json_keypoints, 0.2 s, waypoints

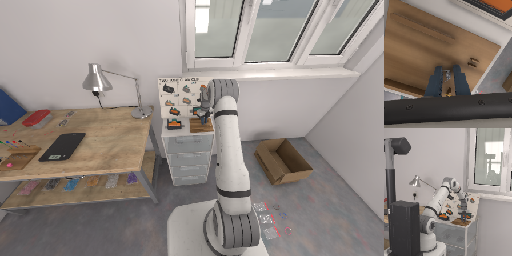R 699 -68 903, -1 0 -100, 38 -92 0, 17. Camera 4 137 1551, 70 -11 -70, -16 -99 0
{"arm": {"points": [700.3, -67.2, 1023.3, 692.2, -50.5, 903.3, 706.5, -85.0, 903.4]}}

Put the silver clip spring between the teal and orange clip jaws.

{"arm": {"points": [701.9, -64.3, 1034.4, 689.0, -50.0, 914.5, 706.1, -83.2, 914.5]}}
